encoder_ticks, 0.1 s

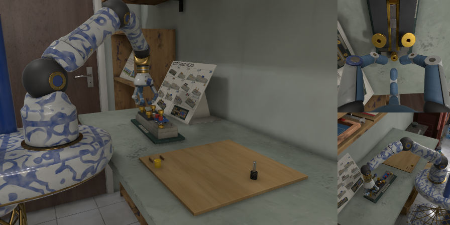R joints -29 51 25 72 -23 64 -89, 480 384 84, 0 -3 -100, -82 57 -2, 29, tips 0 -23 132, 19 11 132, -19 11 132. Torso joints 587. Base. Camera 39 -784 351, 42 87 -24, 90 -44 -1
1719,2623,2333,2865,1788,2773,1039,29,0,-23,132,19,11,132,-19,11,132,587,0,0,2048

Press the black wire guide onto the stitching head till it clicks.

1760,2557,2334,2917,1812,2783,1055,30,0,-23,133,20,12,132,-20,12,132,587,0,0,2048
